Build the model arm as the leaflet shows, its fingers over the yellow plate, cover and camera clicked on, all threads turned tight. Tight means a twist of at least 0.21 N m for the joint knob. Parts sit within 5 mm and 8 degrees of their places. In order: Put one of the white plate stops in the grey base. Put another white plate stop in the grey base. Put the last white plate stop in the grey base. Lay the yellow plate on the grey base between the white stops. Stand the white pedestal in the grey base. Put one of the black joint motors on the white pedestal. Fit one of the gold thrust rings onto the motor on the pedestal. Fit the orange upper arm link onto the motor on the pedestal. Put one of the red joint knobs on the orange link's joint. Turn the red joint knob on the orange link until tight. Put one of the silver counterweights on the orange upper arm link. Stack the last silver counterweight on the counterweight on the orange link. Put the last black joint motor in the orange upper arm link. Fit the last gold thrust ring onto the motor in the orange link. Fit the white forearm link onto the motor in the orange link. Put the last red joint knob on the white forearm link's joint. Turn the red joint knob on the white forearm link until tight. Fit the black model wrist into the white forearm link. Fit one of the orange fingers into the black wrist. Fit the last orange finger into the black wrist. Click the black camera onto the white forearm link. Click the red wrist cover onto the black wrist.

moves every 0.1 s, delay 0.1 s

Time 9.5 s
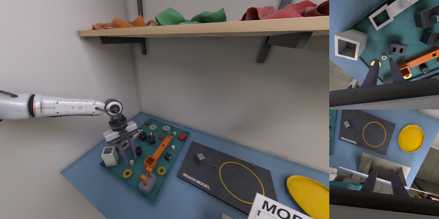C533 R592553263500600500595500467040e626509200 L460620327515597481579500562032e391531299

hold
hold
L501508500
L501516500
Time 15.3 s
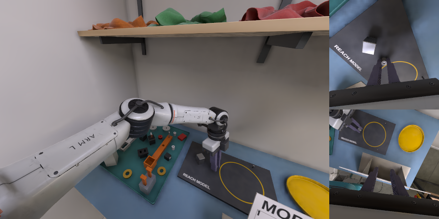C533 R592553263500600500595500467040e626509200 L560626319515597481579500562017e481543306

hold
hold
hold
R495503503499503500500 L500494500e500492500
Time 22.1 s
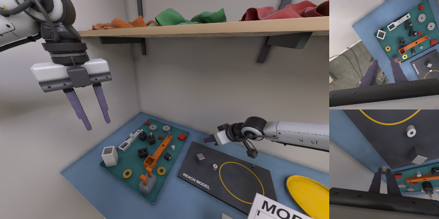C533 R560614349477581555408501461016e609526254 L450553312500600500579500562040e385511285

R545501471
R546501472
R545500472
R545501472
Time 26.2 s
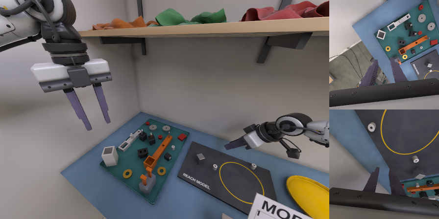C533 R576612341478589540412499452032e616528248 L450553312499600500579500562040e385511285

R451503520496496497500
R450503517496497497500e462498535
R449503513496497497500e460496531
R448503509496496497500
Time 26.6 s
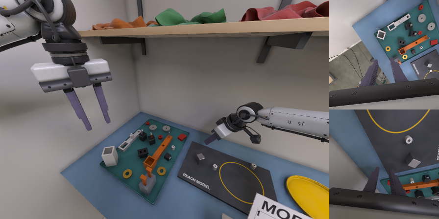C533 R556613349479592533415500448032e603528260 L450553312499600500579500562040e385511285

R447503506496496497500
R446503502496496497500
R447503499496496497500
R448505498496496497500
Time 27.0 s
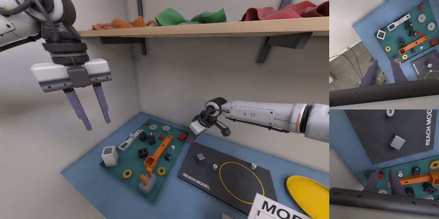C533 R532615351482595525418500442032e585529271 L450553312499600500579500562040e385511285

R452509497496497497500
R465513497497498498500
R479514499499498499500
R491509500
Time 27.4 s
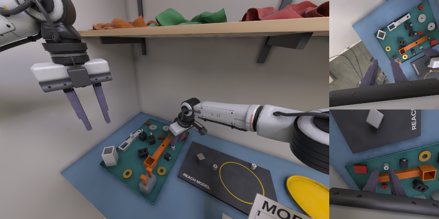C533 R513620350485597519421500439032e565534277 L450553312500600500579500562040e385511285

hold
R500500500500500500500
hold
hold
R500508500
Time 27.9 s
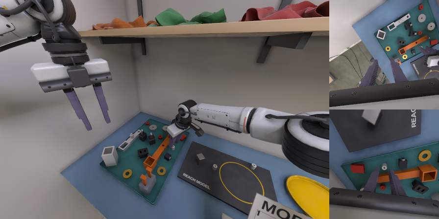C533 R512621350485597519421500438032e564535278 L450553312500600500579500562040e385511285

R500516501
R500519501
R500516500
R500509500
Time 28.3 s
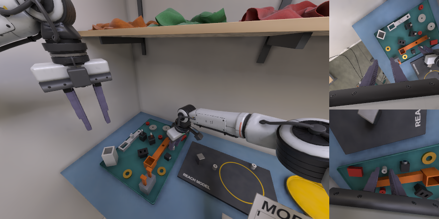C533 R512627350485597519421500438032e563538278 L450553312500600500579500562040e385511285

hold
R500500500
R500500500500500500468
R500500500
hold
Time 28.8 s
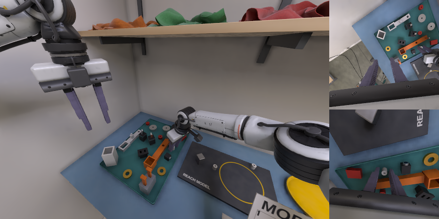C533 R512629350485597519421500438032e563540278 L450553312500600500579500562040e385511285

hold
hold
hold
hold
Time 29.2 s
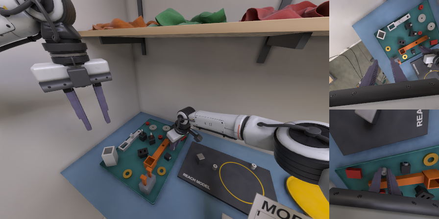C533 R512629350485597519421500438017e563540278 L450553312500600500579500562040e385511285

hold
R500491500
R501483498500499500500
R506483488500496499500
R511488476500492500500
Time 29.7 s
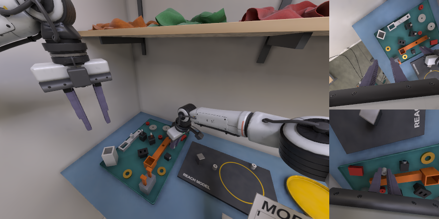C533 R513624349485597519422500437017e564537278 L450553312500600500579500562040e385511285

R517491465500487500500
R520494456499484500500e541479486
R522496453499483500500
R525498454499482500500
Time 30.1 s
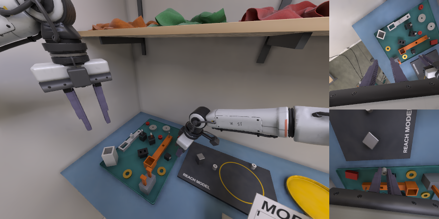C533 R520620332482597517436501423017e580528273 L450553312500600500579500562040e385511285

R528498455498482500500
R530497456498483500500
R532497459499483500500
R535498461499482500500
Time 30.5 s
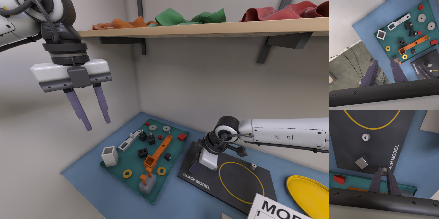C533 R535619310477597510462501408017e603523259 L450553312500600500579500562040e385511285

R538498464499482500500e533498468
R541498466499483499500e532500465
R543497469499483499500e531505463
R545497472499482500500e527505462
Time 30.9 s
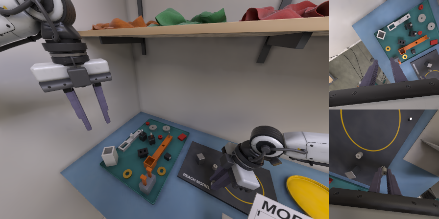C533 R550618297476597505484501401017e614523248 L450553312500600500579500562040e385511285

R546498474499482500500
R547499477499483499500
R548501479499483499500
R546504481499484499500
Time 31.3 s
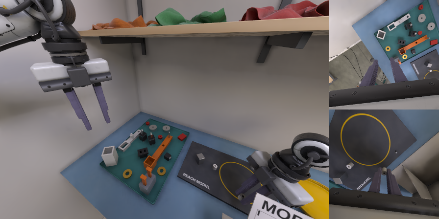C533 R570616286475597498511501401017e625526230 L450553312500600500579500562040e385511285

R533509486499488499500
R520512491499493499500e503503492
R509509496499496499500
R503503500
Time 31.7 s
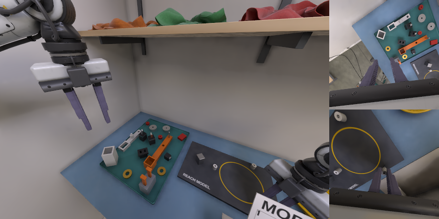C533 R582620280476597493527500404017e629529221 L450553312500600500579500562040e385511285

hold
hold
R499500500501501500500
R499501501
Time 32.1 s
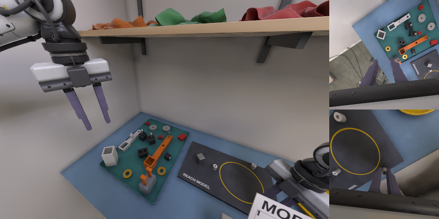C533 R582621280477597493527500404017e629529221 L450553312500600500579500562040e385511285

R500503501
R500504500
R500505500
R500506500
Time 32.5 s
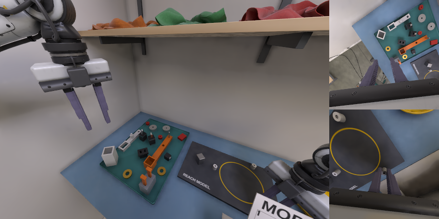C533 R582622280477597494526500404017e629530221 L450553312500600500579500562040e385511285

R500507500
R500507500
R500507500
R500506500
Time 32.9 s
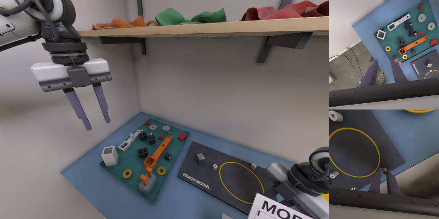C533 R582625280477597494526500404017e629531222 L450553312500600500579500562040e385511285

R500504500
hold
hold
R500501500500500500510
hold
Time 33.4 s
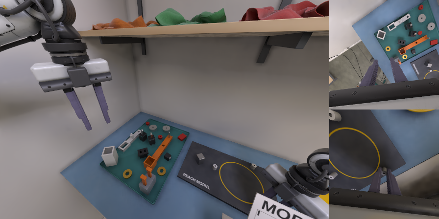C533 R582626280477597494527500404017e629531222 L450553312500600500579500562040e385511285

hold
hold
R500494500
R500484500
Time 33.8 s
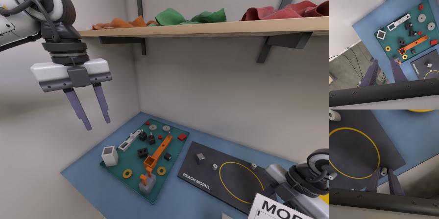C533 R582626280477597494527500404027e629531222 L450553312500600500579500562040e385511285

R502479501
R506481503500499499500
R517487508498498497489
R530493515496497495500
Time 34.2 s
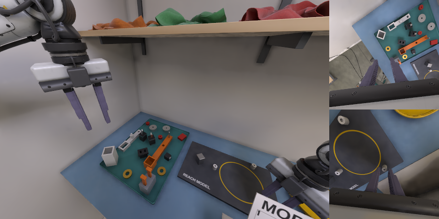C533 R586618282479598493528499404027e629529221 L450553312500600500579500562040e385511286

R539497519496495494500e493494519
R544500521496495493500e491493522
R546500522496495492500e490497523
R546501522496495491500
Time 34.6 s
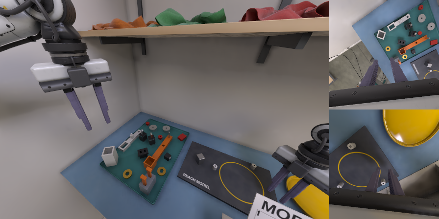C533 R605617291489598485534489407019e625527231 L450553312500600500579500562040e385511285

R546501522497495491500
R547500522497495491500
R546503522497495491500
R544506522497495491500
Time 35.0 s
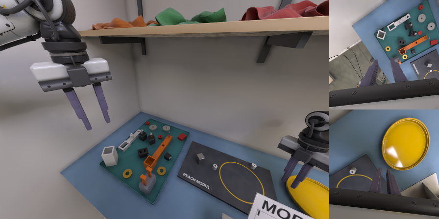C533 R625617300502598479539480410016e619530243 L450553312500600500579500562040e385511285

R536509518498495492500
R523512512499497494500
R513511506
R506506502501499498500
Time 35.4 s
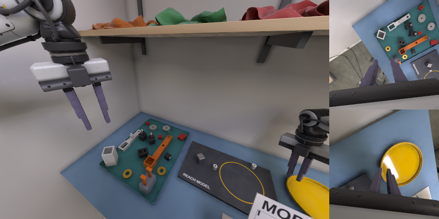C533 R636621305510597476542474413016e614534250 L450553312500600500579500562040e385511285

hold
R500500500
R500500500500500500500
hold
hold
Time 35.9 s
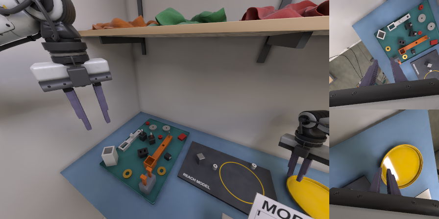C533 R637622306511597477542475413016e614535251 L450553312500600500579500562040e385511285

R498500501500496500500
R496500501500492500500
R496500501500492500500
R497500501500493500500
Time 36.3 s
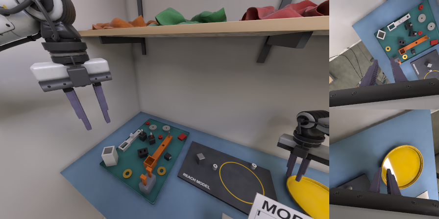C533 R636622306513597478549474416016e614534250 L450553312500600500579500562040e385511285

hold
R499500500
hold
hold
R499508501
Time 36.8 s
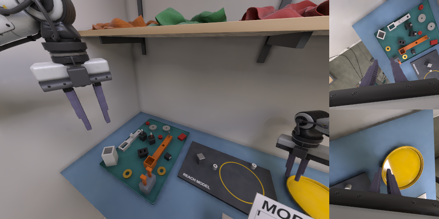C533 R635622306514597479552474419016e615534250 L450553312500600500579500562040e385511285

R498515502
R499517501
R501514499
R501509498
